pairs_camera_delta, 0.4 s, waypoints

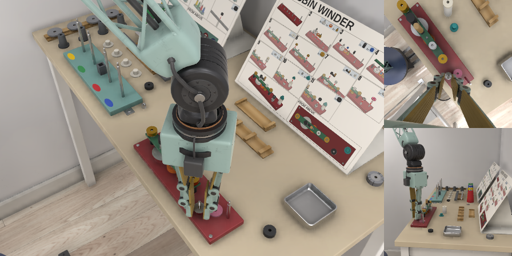R 14 159 870, 1 71 71, 98 13 -14, 23. Camera 1602, -1 -70 -71

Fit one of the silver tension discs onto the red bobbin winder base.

position x=+0 y=+5 z=+5 rotation rx=+0.0 ry=+0.0 rz=-0.1 grip=+13
